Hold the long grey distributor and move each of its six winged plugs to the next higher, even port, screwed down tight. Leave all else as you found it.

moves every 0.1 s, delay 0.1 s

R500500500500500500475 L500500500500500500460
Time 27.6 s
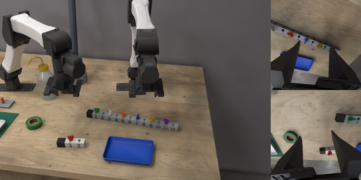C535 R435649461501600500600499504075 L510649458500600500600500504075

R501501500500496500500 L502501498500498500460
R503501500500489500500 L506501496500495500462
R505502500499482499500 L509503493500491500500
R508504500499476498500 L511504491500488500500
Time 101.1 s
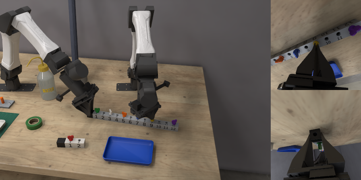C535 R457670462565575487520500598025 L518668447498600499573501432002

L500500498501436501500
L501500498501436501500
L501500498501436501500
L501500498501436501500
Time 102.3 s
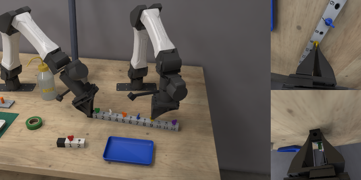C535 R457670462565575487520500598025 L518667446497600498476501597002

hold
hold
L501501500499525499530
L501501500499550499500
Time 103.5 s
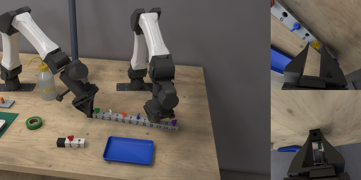C535 R457670462565575487520500598025 L518668446497600498598503519032

L499500501498570499500
L499500502498569499500
L500500502499569499500
L501500501498565499500
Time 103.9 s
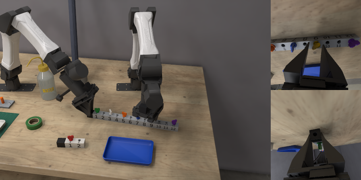C535 R457670462565575487520500598025 L518668447497600499576501435032

L501500500499544499500
L501500500499521500500
hold
L500500500
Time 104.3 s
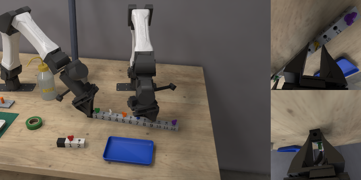C535 R457670462565575487520500598025 L518668447497600499536500407032

L500500500500500500468
L500500499500499500500
L501500498500493500500
L500500498500472500500
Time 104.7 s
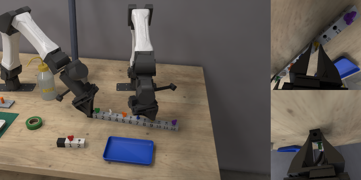C535 R457670462565575487520500598025 L518668447497600499536500407003

L498500498501450501500
L498500498501437501500
L499500498501433501500
L500500498501432501500
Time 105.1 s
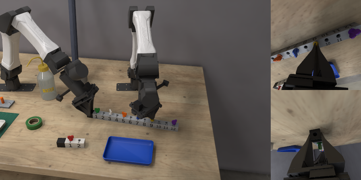C535 R457670462565575487520500598025 L518668447498600499584501446002

L500500497501431501500
L500500497501431501500
L501500498501432501500
L501500498501432501500
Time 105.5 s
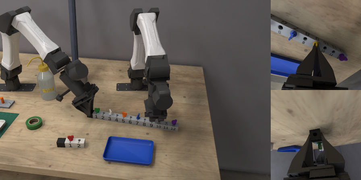C535 R457670462565575487520500598025 L518668447498600499595503531002

L501500498501431501500
L502500499501431501500
L502500499501432500500
L501501499502432500500
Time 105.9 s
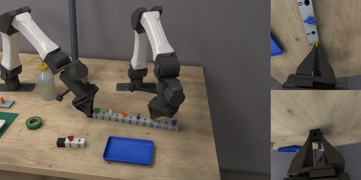C535 R457670462565575487520500598025 L518667446497600498535503594002

L500501499501436501500
L500501499501456501500
L501501500500479500500
hold
